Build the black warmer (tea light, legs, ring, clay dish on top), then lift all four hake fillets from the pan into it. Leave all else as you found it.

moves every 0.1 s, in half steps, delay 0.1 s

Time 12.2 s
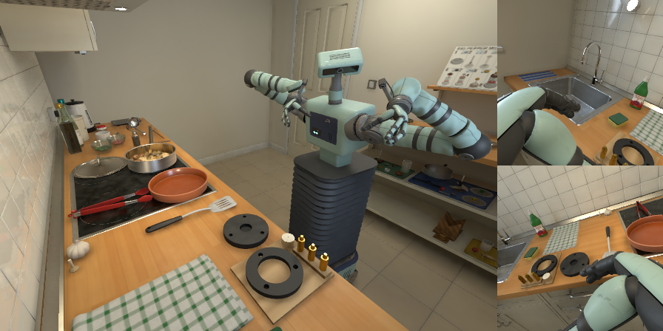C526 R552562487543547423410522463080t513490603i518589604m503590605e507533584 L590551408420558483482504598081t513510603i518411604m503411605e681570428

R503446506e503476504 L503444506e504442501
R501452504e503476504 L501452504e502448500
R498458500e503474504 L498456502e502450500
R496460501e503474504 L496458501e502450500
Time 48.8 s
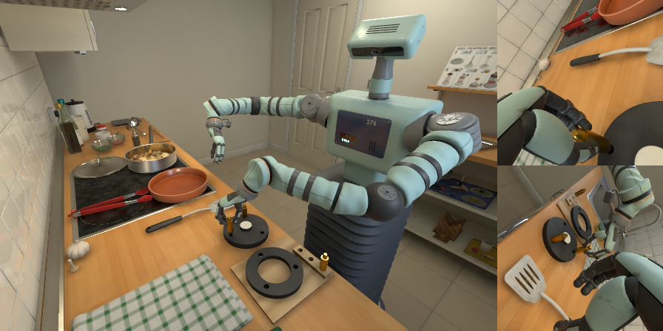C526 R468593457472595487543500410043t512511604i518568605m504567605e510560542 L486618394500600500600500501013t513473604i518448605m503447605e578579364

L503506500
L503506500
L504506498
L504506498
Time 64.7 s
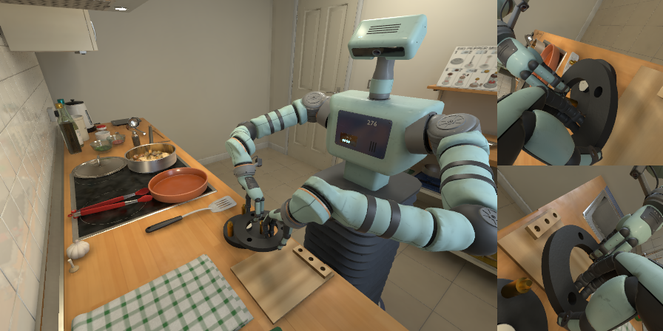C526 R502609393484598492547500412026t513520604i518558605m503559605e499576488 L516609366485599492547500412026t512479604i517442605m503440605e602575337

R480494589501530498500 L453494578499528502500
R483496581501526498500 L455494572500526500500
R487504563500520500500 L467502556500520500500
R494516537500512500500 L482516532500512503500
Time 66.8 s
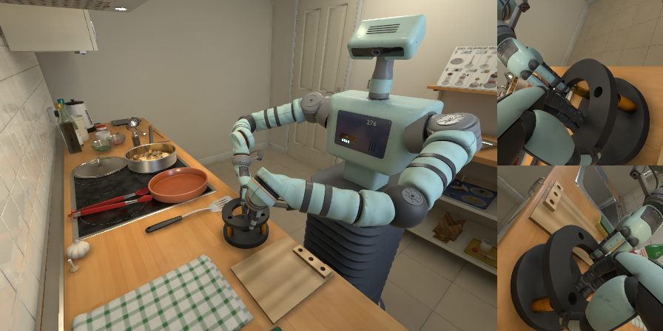C526 R496614417483598496521499402026t513521604i517559605m503559605e500576514 L502614387483599496521500402026t512479604i517442605m503440605e583575354

R504504501 L504504501
R504504501 L503504500500498500500
R504504501 L503504500
R504504501 L506504500
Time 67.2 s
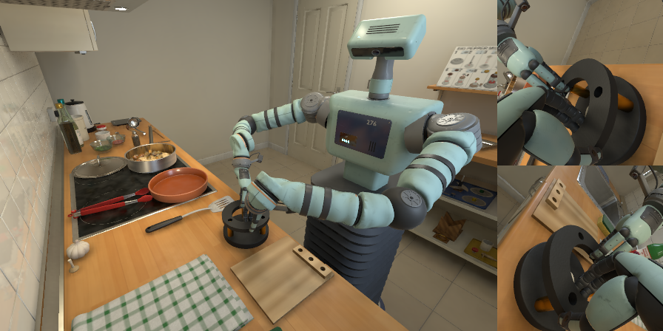C526 R496616417483598496521499402026t513521604i517559605m503559605e500577514 L502616387484599496521500402026t512479604i517442605m503440605e583577354

R504504501 L506504500t502472490i501517495m501511497
R504502498
L503496500
hold
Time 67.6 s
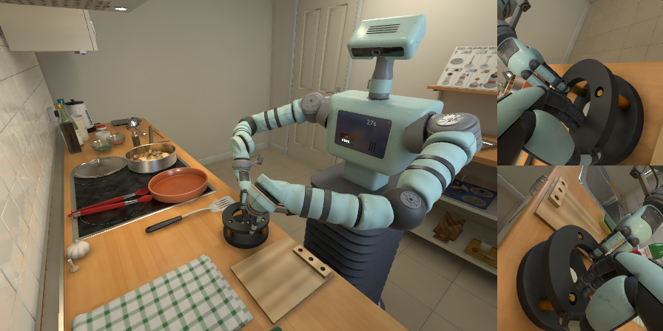C526 R496618417483598496521499402026t513521604i517558605m503559605e501578514 L502618387483599496521500402026t512479604i518441605m504440606e583578355

Lt502473490m500510496
R503494500
hold
L506496500
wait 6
R503496500t501519495i500488497m501493498 L503500500t502482495i499511497m500506498
Rt500504499i500497499m500498499 Lt500496499i500503499m500502499
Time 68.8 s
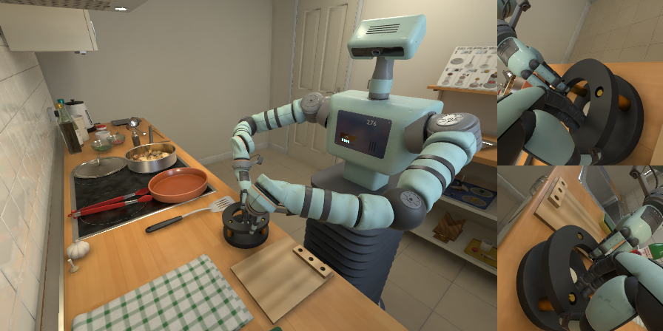C526 R496618417483598496521499402026t513521604i517559605m503559605e501578513 L502618387483599496522500402026t512480604i519442605m504441605e583578355

Rt500499500i500501500m500501500 Lt500501500i500499500m500499500
Rt500499500i500501500m500501500 Lt500501500i500499500m500499500
Rt500499500i500502500m500502500 Lt500501500i500498500m500498500
Rt500498500i500502500m500502500 Lt500502500i500498500m500498500
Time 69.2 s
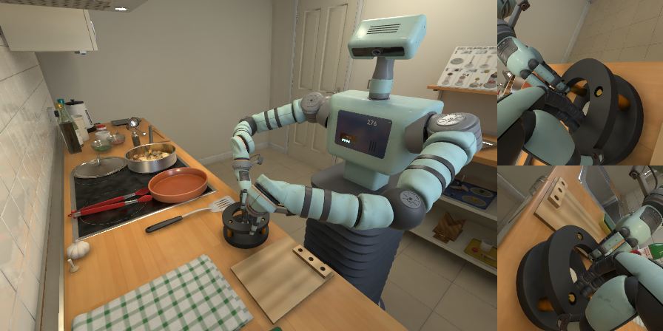C526 R496618417483598496521499402030t513518604i517560605m503561605e501578513 L502618387483599496521500402030t512482604i518440605m504439605e583578355

Rt500495500i500504500m500504500 Lt500506500i500495500m500495500
Rm500503500 Lt500505500m500497500
Rt500498500i500501500m500501500 Lt500502500i499499500m500499500
Lm500501500
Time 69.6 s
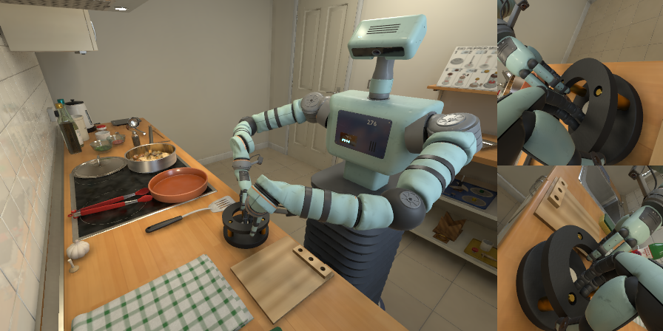C526 R496618417483598496521499402038t512514604i517564605m503565605e501578513 L502618387483599496521500402039t512486604i518435605m504435605e583578355

R503490500 L504492501
R502472501 L503478500
R493456508502496501500 L501464498499498502500
R469458523500490503500 L496458502499494504500
R446468538498484506500 L489460506498488506500
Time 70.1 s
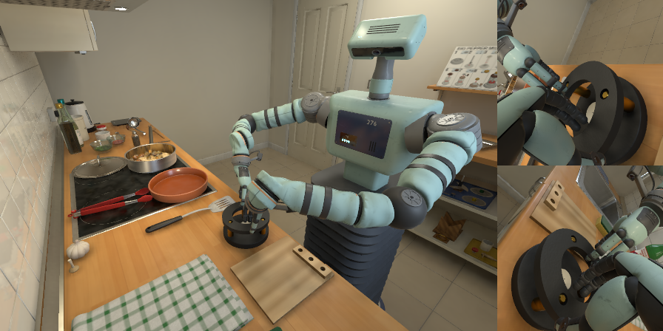C526 R495613417483598496522500402037t513514604i517564605m503564605e500575514 L502615387483598496522500402038t512486604i518436605m504436605e583576354

R431482548496480507500 L481472510498482506500
R424492553498480509500 L478486510498478509500
R423496552498480509500 L478492510496478510500
R424494550498478509500 L478494507496478510500
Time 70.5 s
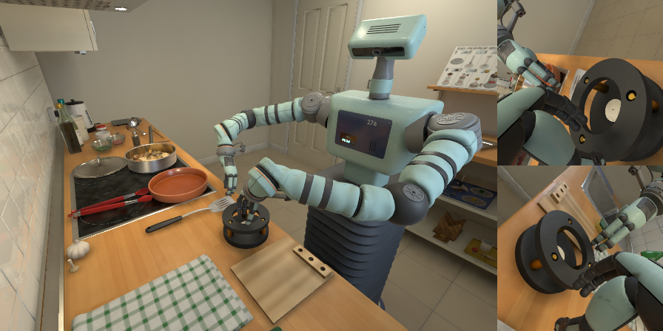C526 R480609427479597491535499406037t513514604i517564605m503564605e501571521 L497609389479597492534499406038t512486604i518436605m504436605e582574354

R428494549498478509500 L481494507498480509500
R435494544498482509500 L483494507498482509500
R447494536499486507500 L485494505496484507500
R463496526500490506500 L490496505498488506500
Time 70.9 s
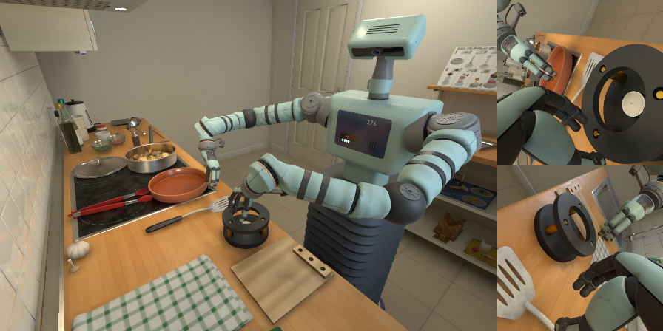C526 R464608437476596485549499413037t513514604i517564605m503564605e501571523 L492608390475596486548500412037t512486604i518436605m504436605e581574355

R484496512500494503500
L503496500
L504496498
hold
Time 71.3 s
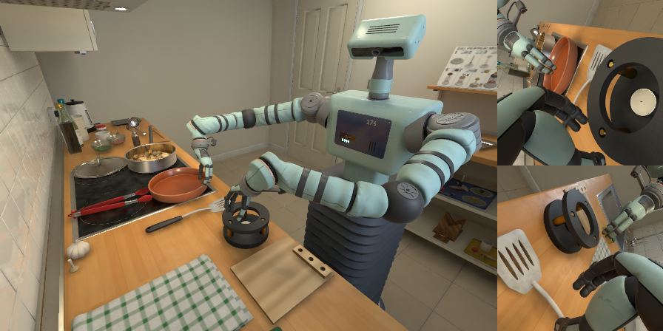C526 R458608441475595483554500416037t513514604i517564605m503564605e501571522 L490608391473595483553500415037t512486604i518436605m504436605e581573355

hold
hold
L503498500
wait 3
B500496500
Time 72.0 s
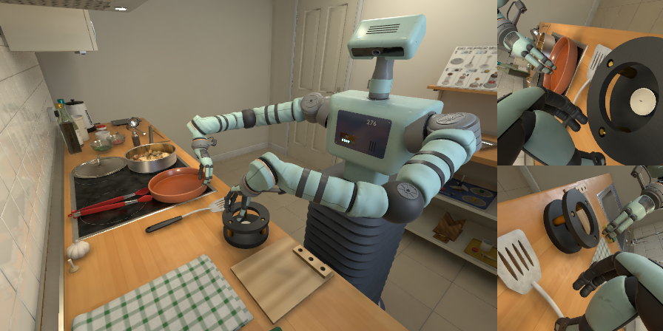C526 R458608441474595484554500416037t513514604i517564605m503564605e501571522 L490608391473595483553500415037t512486604i518436605m504436605e581573355

B501487500
B503476500
B504465501
L494500510 B504455501
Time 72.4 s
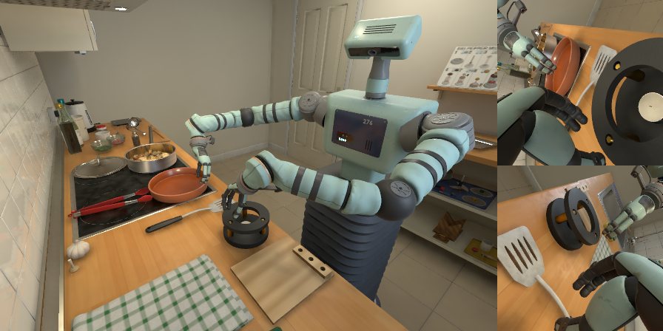C526 R454607445474595484554501416037t513514604i517564605m503564605e498571526 L486608395473595484553501415037t512486604i518436605m504436605e577573359

B505447501
B506441500
B506438500
B506436501
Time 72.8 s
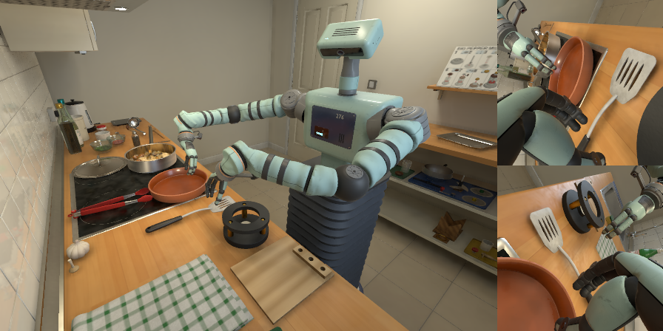C526 R440608462474595484554500416037t513514604i517564605m503564605e483571543 L472609412473595483553500415037t512486604i518436605m504436605e563574376

B506437501
B505440501
B505445501
B505453500
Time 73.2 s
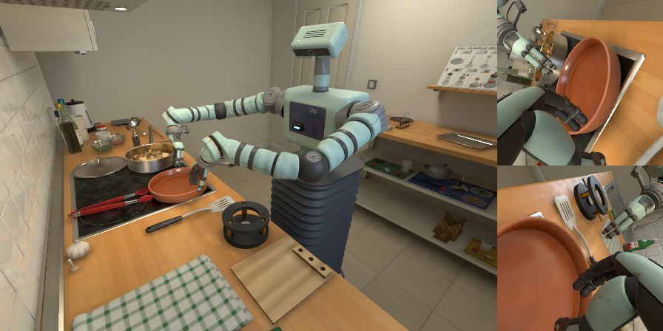C526 R420608485475595483554500416037t513514604i517564605m503564605e464571563 L452609435474595483553500415037t512486604i518436605m504436605e545574397

B504462500
B502472500
B501484501
hold
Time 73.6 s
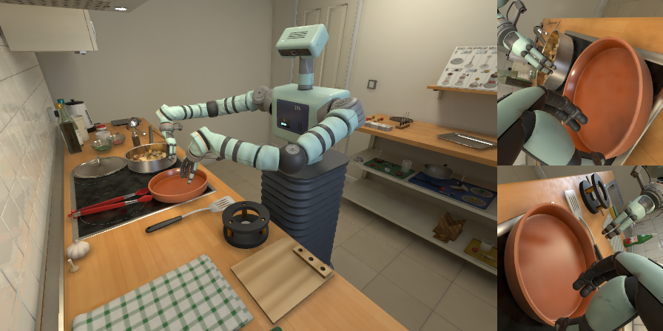C526 R409609496475595483554500416037t513514604i517564605m503564605e453571576 L442609447474595483553500415037t512486604i518436605m504436605e534574410

hold
hold
hold
hold
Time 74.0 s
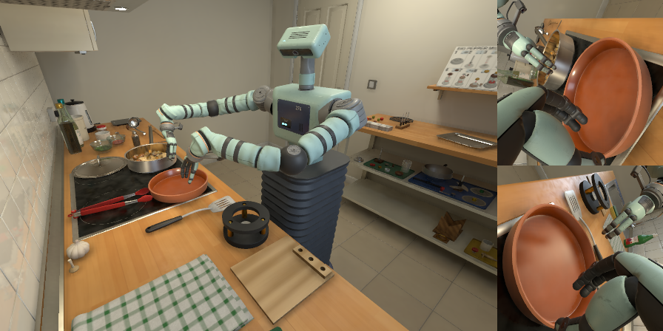C526 R410608495474595484554500416037t513514604i517564605m503564605e452571577 L443608445473595483553500415037t512486604i518436605m504436605e534574411

hold
hold
hold
hold
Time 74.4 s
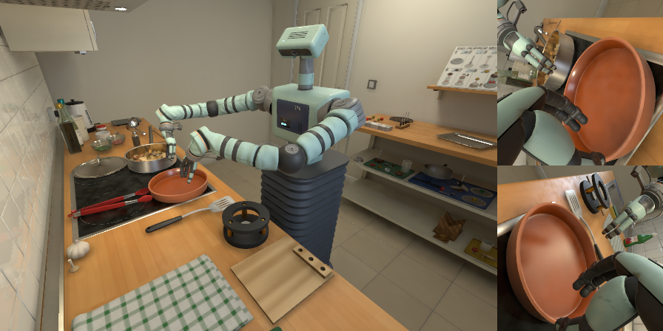C526 R409608496475595483554500416037t513514604i517564605m503564605e452571577 L442609447473595483553500415037t512486604i518436605m504436605e533574411

hold
R503516500t500504500i500497500m500496500 L503516500t500496500i500503500m500504500
R504536501t500505500i500495500m500495500 L501536501t500495500i500505500m500505500
R506550500499502501500t500505500m500495500 L501548501t500495500m500505500
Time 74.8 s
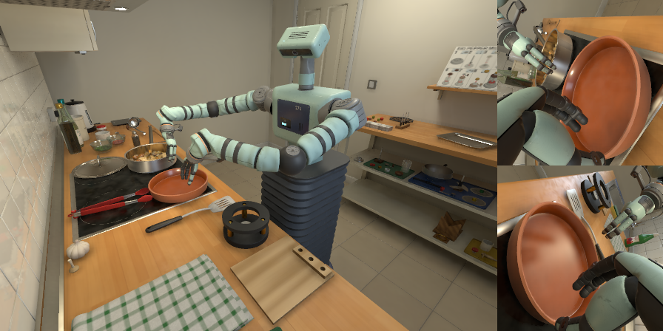C526 R410611496475595483554500416034t513516604i517562605m503562605e452572577 L442611446473595483553500415034t512484604i518438605m504438605e533574411

R506556500t500504500i501496500m500496500 L503554500t500496500i500504500m500504500
R504550498t500502500i500499500m500499500 L503550500i500502500m500501500
R504542498t501511498i500493499m500496499 L504542498501498499500t501488497i500507498m500504498
R506536500t500499500i500500501m500499500 L504536501t500498500i500501500m500501500
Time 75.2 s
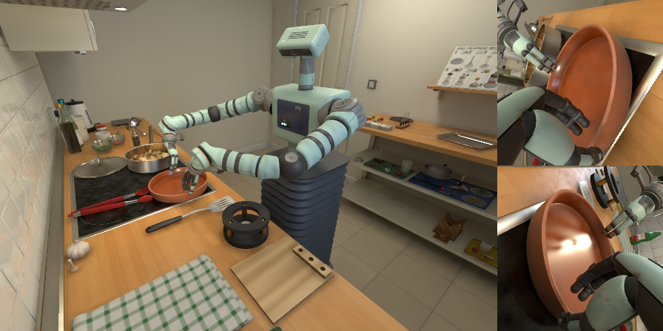C526 R410623496474595483554500416025t513520604i518558605m503558605e454578577 L442623446474595483553500415025t513479604i517442605m504442605e534581414

R504530501t500507499i500495499m500496499 L504530501500500500500t501491498i500505499m500504499
R503516500t499497501i500502500m500501500 L503516500t500504501i500498501m500499501
Rt500498501 Li500498501
R503496500
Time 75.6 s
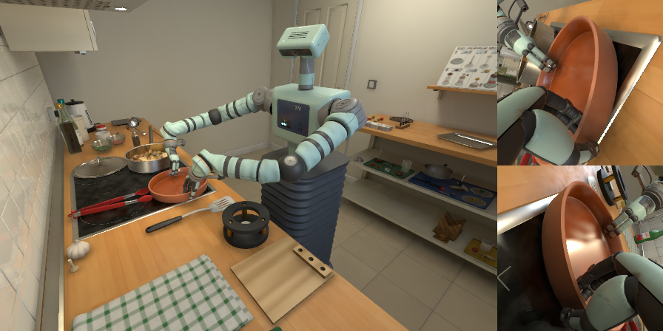C526 R410629496474595483554500416019t513524604i518555605m503556605e455582576 L442629446474595484554500416017t513474604i518445605m504444605e535584416

hold
Rt500503500i500498500m500498500 Lt500498500i500503500m500503500
Rt500505500i500496500m500496500 Lt500495500i500505500m500505500
Rt500505500m500496500 Li500506500m500505500
Rt500505500i500496500m500496500 Lt500496500i500506500m500505500
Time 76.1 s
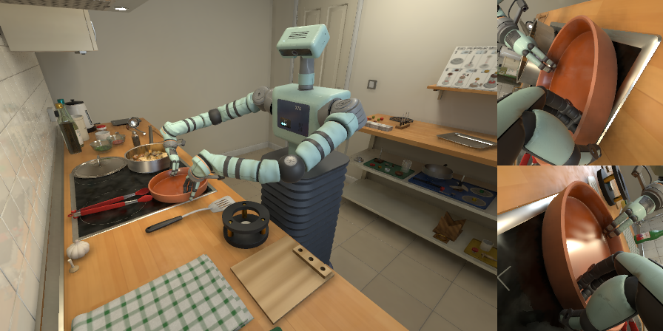C526 R410629496474595483554500416018t513525605i518555605m503555605e455582576 L442629446474595483554500416018t513476604i518446606m504445605e535584416

Rt500505500i500496500m500496500 Lt500497500i500506500m500505500
Rt500505500i500496500m500496500 Lt500497500i500506500m500505500
Rt500505500i500496500m500495500 Lt500497500i500506500m500505500
Rt500505500i500496500m500495500 Lt500496500i500501499m500500499
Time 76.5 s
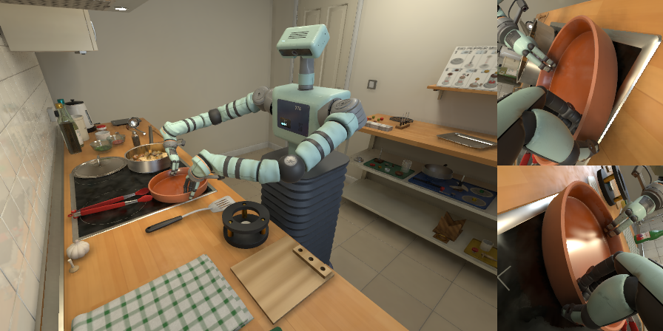C526 R410629496474595483554500416007t513530605i518550605m503551605e455582576 L442629446474595484554500416007t513471604i518452606m504451606e535584416

Rt500501500i500499500m500495500
Rt500506498i500496499m500499499 Lt501490496i499510496m500505498
Rt502518492i499489495m500496497 Lt502480491i499519493m500509497
Rt503529485i499482492m501492495 Lt503472485i498525489m500512495
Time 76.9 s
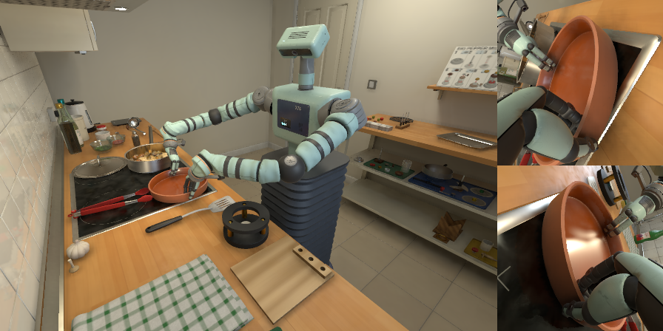C526 R410629496474595483554500416003t513532605i518549605m503547606e455582576 L442629446474595484554500416003t513468604i517453606m504452605e535584416

Rt504530483i499480490m501490495 Li499523488
Lt504471484
hold
Rt503528484 Li498521489
hold
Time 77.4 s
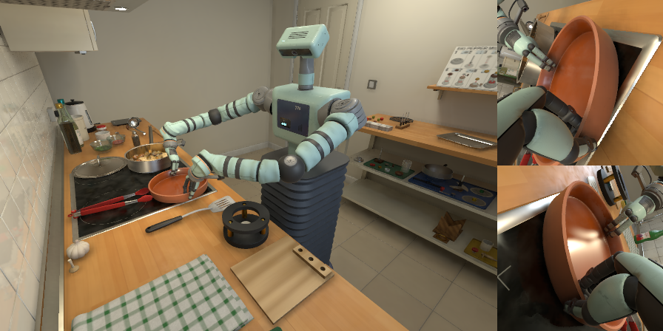C526 R410629496474595483554500416000t514535604i517548605m505547605e455582576 L442629446474595484554500416000t513469604i518456606m502455605e535584416

R503492500 L504492501
R503474500 L504474501
R503450500 L503450500
R507434498 L507434498
R512424495 L512426495
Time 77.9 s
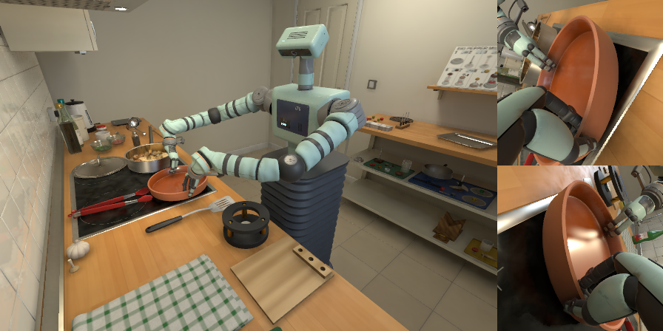C526 R410624496474595483554500416000t514535604i517548605m505547605e455580576 L442624446474595484554500416001t513469604i518456606m502455605e534582415

R520422486 L520424486
R530426476 L530426476
R546440458 L547440459
R562456443 L563456444
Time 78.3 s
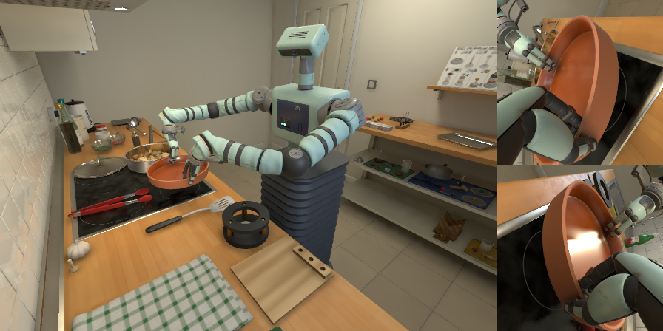C526 R414609493474595483554500416000t514535604i517548605m505547605e453572577 L445610443474595483554500416001t513469604i518456606m502455605e537575408

R574474432 L574474432
R581488427 L581488427
R585494426 L583494424
R584494427 L583496424
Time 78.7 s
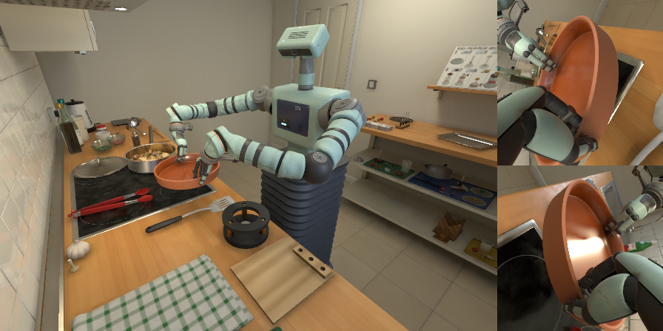C526 R428604479474595483554500416000t514535604i517548605m505547605e451571572 L460604429474595483554500416000t513469604i518457606m502455605e551574396

R584494427 L584496427
R584494427 L582496426
R582494429 L582496426
R581494427 L582496426
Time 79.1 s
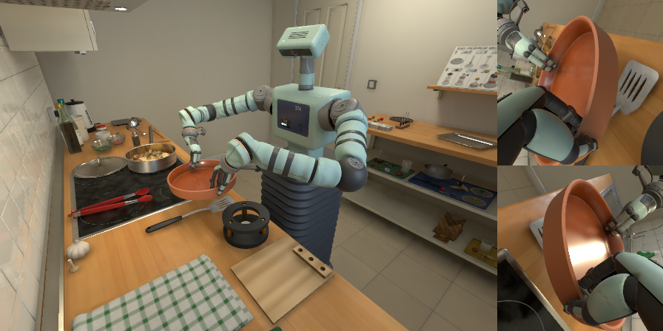C526 R446604462474595484554500416000t514534604i517548605m505547605e449573559 L477604413474595484554500416000t513469604i518457606m502455604e570574387

R581494427 L582496426
R582494429 L582496426
R582494429 L582496426
R581494430 L582496429
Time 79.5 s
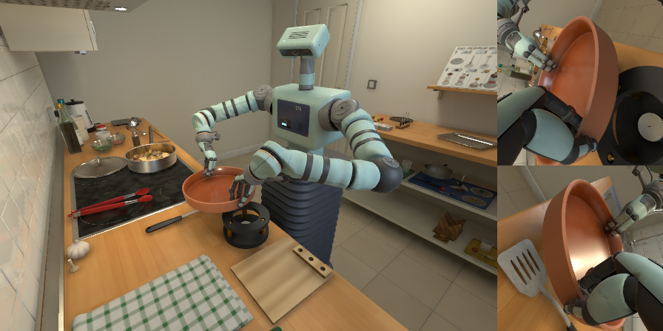C526 R463604446474595484554500416000t514534604i517548605m505547605e450574542 L495604396474595484554500416000t513469604i518457606m502455604e589571383

R575494433 L577496432
R569496441 L567498439t502470484m502510495
R550504459 L550506459
R530512478 L531512477
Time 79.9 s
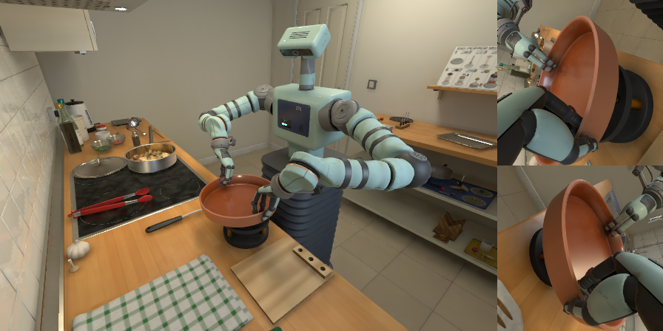C526 R480605430474595484554500416000t514534604i517547605m505547605e454574524 L511604381474595484553500416000t513469604i518457606m503456604e603568383

R511508494 L512506492t502470484m499508495
R503498503 L503500500
hold
hold
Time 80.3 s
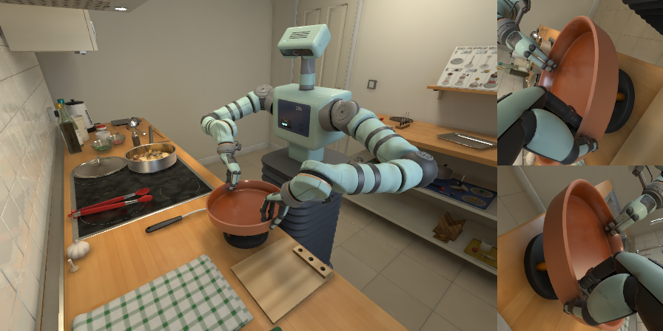C526 R483607426474595483554500416000t514534604i517547605m505547605e457575521 L515607377474595484554500416000t513469604i518457606m503455605e606568384

Lt503470484m502510495
hold
R500494506 L500494506
R498494509 Lm498508495
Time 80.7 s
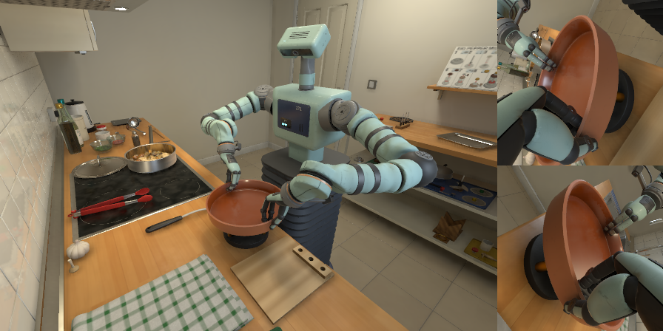C526 R484607426474595483554500416000t514534604i517548605m505547605e457575521 L515607377474595484554500416000t513469604i518457606m506456605e606568384

L500492506
hold
hold
Lm501510495
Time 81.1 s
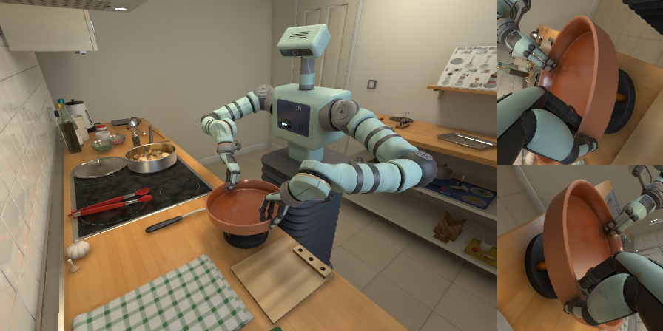C526 R483607427474595483554500416000t514535604i517548605m505547605e456575521 L515607378474595484554500416000t513469604i518457606m503455604e606568384

R502498504 L503498503
R502502504 L503502503
R502504504 L504504504
R502506504 L504504504
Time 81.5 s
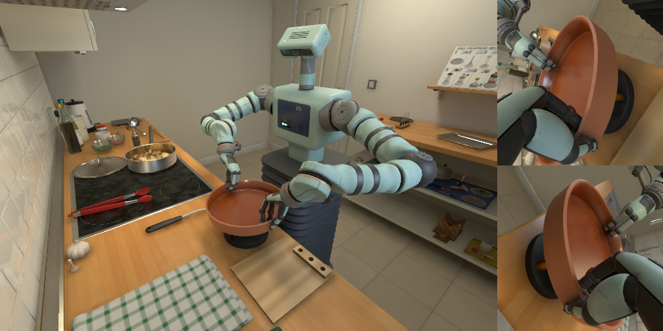C526 R483608427474595483554500416000t514535604i517548605m505547605e457576521 L515608378474595484554500416000t513469604i518457606m503455605e606569384

R503506505m499490494 L503504503
R503506505 L503504503
R502504504 L503504503
R502504504 L503504503
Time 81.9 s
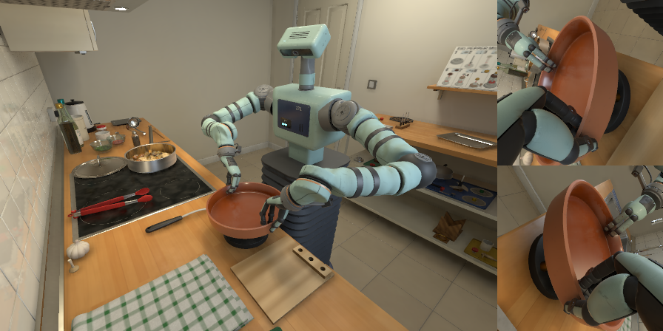C526 R484610427474595483554500416000t513535604i517548605m503547605e457577521 L515610378474595484554500416000t513469604i518457606m502455605e606570384

R500504506 L502502504
R500504506 L502502504
R500504506t502528485m502490495 L502502504
R500504506 L502500504
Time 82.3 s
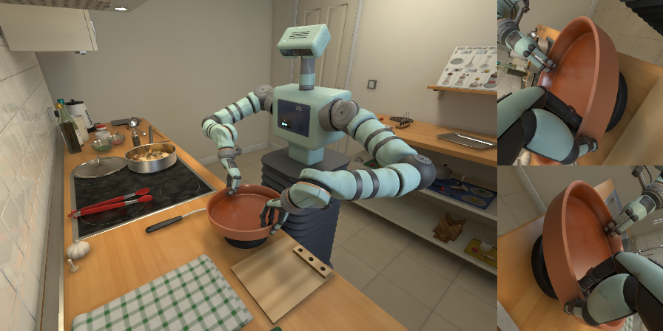C526 R484612427474595483554500416000t513534604i517547605m502547604e457579522 L515612378474595484554500416000t513469604i518457606m502455605e606571385

hold
L501500501
hold
Rt502526486i499481491 Lt502471485i498520490m502510494
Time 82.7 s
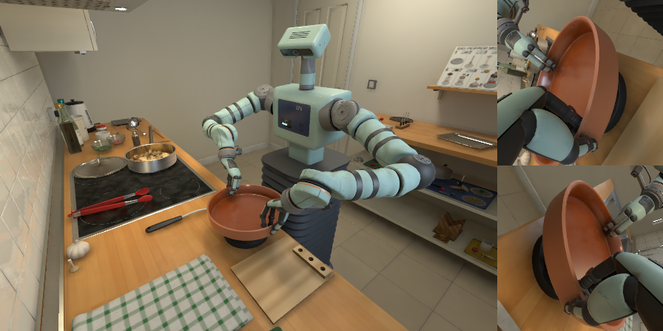C526 R484612427474595483554499416000t513535604i517548605m504547604e458579522 L515612378474595484554500416000t513469604i518457606m502455604e606571385

R499504501t501513495i500491497m500495498 L500502500t501485495i499510496m501505498
Rt500499500i499500500m500501500 L500500500t500501500i501500500m499500500
Ri499501500 Li500499500m498499500
R497502503t500499500i500501500m500502500 L500498500t500501500i500498500m499498500
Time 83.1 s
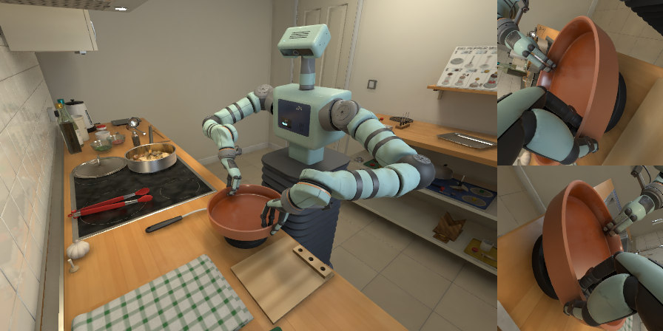C526 R484612427474595483554499416003t513533604i517549605m504548605e458579521 L515612378474595484554500416003t513471604i518455606m503455605e606571385

R499498501t500498500i500502500m500502500 L499496501t500502500m499498500
R500496503t500497500i500503500m500503500 L500494503t500503500i500497500m499497500
R502478504t500489500i500509499m500509500 L502488504t500508500i500486500m500490500
R502454504t500484500i500514500m500514501 L502478504t500512500i499483499m501486500
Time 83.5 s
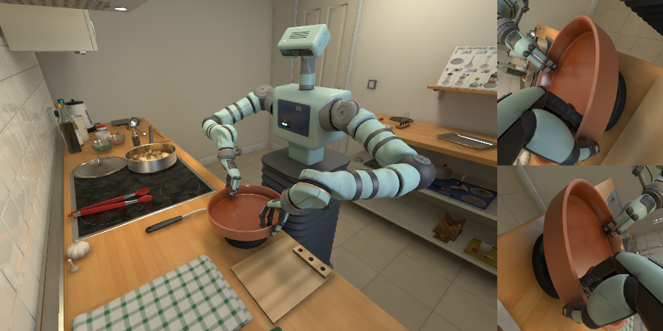C526 R483612427474595483554500416008t513530604i517552605m504551605e458579521 L515612377474595484554500416009t513473604i518452606m502451605e606571385

R498436509498504496500t500481500i500517500m500517501 L502468504t500513500i500484499m501485500
R495428514495510485500i500510500m500511500 L500460503i500491499
R490442520492514479500 L498454506500498500500
R486468525490518475500 L494450510500496500500i500499500
